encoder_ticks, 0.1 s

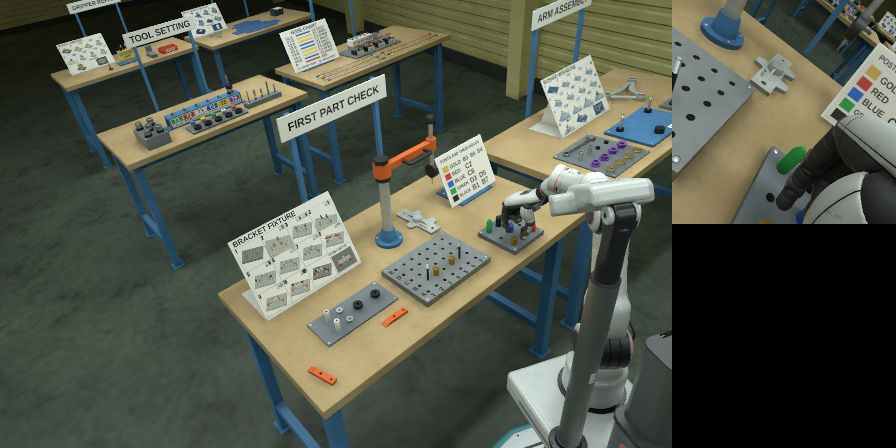R joints 22 11 106 27 50 -83, 632 -102 78, 0 2 -100, 92 40 1, 22, tips 21 36 176, 22 97 178, 9 62 105, -14 57 94, -31 55 85. Torso joints 406. Base. Camera -630 732 1211, 81 -13 -57, -25 -96 -14
2293,2171,3251,2358,2615,1105,22,21,36,176,22,97,178,9,62,105,-14,57,94,-31,55,85,406,0,0,2048

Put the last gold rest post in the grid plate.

2290,2186,3276,2397,2572,1077,22,21,37,176,21,96,178,9,62,106,-14,57,93,-30,55,85,406,0,0,2048
